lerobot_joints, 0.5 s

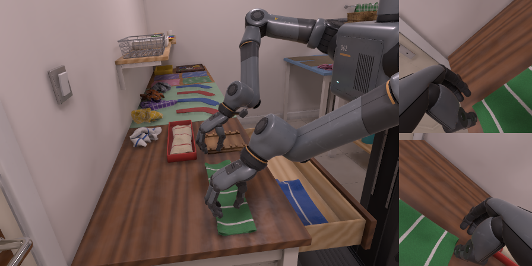R joints 100 49 -122 114 39 -49 113, 579 -57 885, 1 0 -100, 100 3 1, 30, tips 17 24 124, 26 70 125, 6 70 125, -15 70 121. L joints 87 82 -118 120 31 -40 94, 569 258 886, 1 1 -100, -100 -3 -1, 31, tips 17 -23 123, 26 -70 125, 6 -70 124, -15 -70 121. Torso joints 649. Base. Camera 632 783 1325, -1 -91 -41, -100 5 -8
{"right_j1.pos": 100.1, "right_j2.pos": 49.2, "right_j3.pos": -122.1, "right_j4.pos": 114.0, "right_j5.pos": 38.7, "right_j6.pos": -48.8, "right_j7.pos": 113.2, "right_grip.pos": 32, "right_thumb_x.pos": 16.9, "right_thumb_y.pos": 23.5, "right_thumb_z.pos": 123.6, "right_index_x.pos": 25.7, "right_index_y.pos": 70.4, "right_index_z.pos": 124.6, "right_middle_x.pos": 5.6, "right_middle_y.pos": 70.3, "right_middle_z.pos": 124.8, "right_ring_x.pos": -14.7, "right_ring_y.pos": 70.1, "right_ring_z.pos": 120.6, "left_j1.pos": 86.6, "left_j2.pos": 82.4, "left_j3.pos": -117.6, "left_j4.pos": 120.3, "left_j5.pos": 30.8, "left_j6.pos": -39.5, "left_j7.pos": 93.6, "left_grip.pos": 32, "left_thumb_x.pos": 17.1, "left_thumb_y.pos": -23.0, "left_thumb_z.pos": 123.1, "left_index_x.pos": 25.6, "left_index_y.pos": -69.9, "left_index_z.pos": 124.7, "left_middle_x.pos": 5.6, "left_middle_y.pos": -70.3, "left_middle_z.pos": 124.3, "left_ring_x.pos": -14.7, "left_ring_y.pos": -70.2, "left_ring_z.pos": 120.6, "t1.pos": 648.8, "forward.pos": 0.0, "left.pos": 0.0, "turn_left.pos": 0.0}

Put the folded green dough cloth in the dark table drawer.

{"right_j1.pos": 99.8, "right_j2.pos": 50.8, "right_j3.pos": -122.4, "right_j4.pos": 118.2, "right_j5.pos": 35.1, "right_j6.pos": -51.6, "right_j7.pos": 116.3, "right_grip.pos": 32, "right_thumb_x.pos": 16.8, "right_thumb_y.pos": 23.6, "right_thumb_z.pos": 123.6, "right_index_x.pos": 25.5, "right_index_y.pos": 70.2, "right_index_z.pos": 124.5, "right_middle_x.pos": 5.6, "right_middle_y.pos": 71.2, "right_middle_z.pos": 124.6, "right_ring_x.pos": -15.0, "right_ring_y.pos": 70.1, "right_ring_z.pos": 120.5, "left_j1.pos": 84.9, "left_j2.pos": 85.3, "left_j3.pos": -117.6, "left_j4.pos": 124.3, "left_j5.pos": 25.6, "left_j6.pos": -41.0, "left_j7.pos": 96.4, "left_grip.pos": 32, "left_thumb_x.pos": 17.1, "left_thumb_y.pos": -23.0, "left_thumb_z.pos": 123.1, "left_index_x.pos": 26.0, "left_index_y.pos": -70.5, "left_index_z.pos": 124.1, "left_middle_x.pos": 5.6, "left_middle_y.pos": -70.3, "left_middle_z.pos": 124.3, "left_ring_x.pos": -15.0, "left_ring_y.pos": -70.3, "left_ring_z.pos": 120.5, "t1.pos": 648.5, "forward.pos": 0.0, "left.pos": 0.0, "turn_left.pos": 0.0}
